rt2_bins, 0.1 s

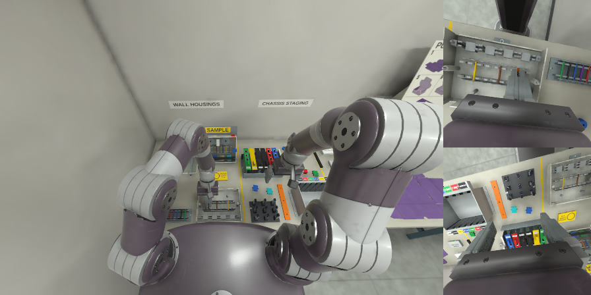R 321 -240 255, 0 0 -100, 0 100 0, 94. L 288 61 62, -43 0 -90, -2 100 1, 3. Base. Head 0 52. Camera 18 -3 846, 62 0 -78, 0 -100 0

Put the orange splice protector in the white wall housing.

0 128 128 128 128 128 128 0 128 128 127 128 128 128 255 128 128 128 128 128
